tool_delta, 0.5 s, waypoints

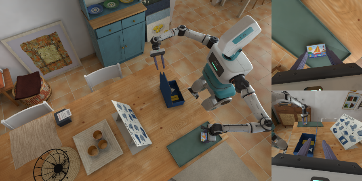R 212 1153 908, 21 46 -86, -97 3 -23, 50. L 576 1406 349, 0 100 0, 18 0 98, 77. Base. Camera 1429, -1 86 50, 100 1 0

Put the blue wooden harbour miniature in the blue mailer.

R500500500 L568557417500500493497 B500500500
